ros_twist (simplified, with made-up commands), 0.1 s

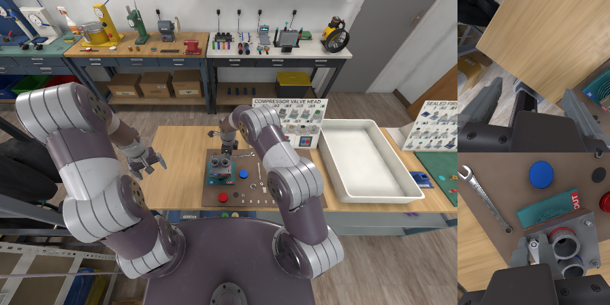R 501 4 132, -1 0 -100, -98 20 1, 18. L 364 332 216, 1 0 -100, 49 -87 0, 94. Base. Head 0 55. Camera 15 2 855, 57 0 -82, 0 -100 0

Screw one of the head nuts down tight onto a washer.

right_twist: {linear: {x: 0.000, y: 0.000, z: 0.000}, angular: {x: 0.02, y: 0.00, z: 2.01}}
right_gripper: {position: 0.018}
left_twist: {linear: {x: 0.000, y: 0.000, z: 0.000}, angular: {x: 0.00, y: 0.00, z: 0.00}}
left_gripper: {position: 0.094}
cmd_vel: {linear: {x: 0.000, y: 0.000}, angular: {z: 0.00}}
head: {pan: 0.00, tilt: 0.00}
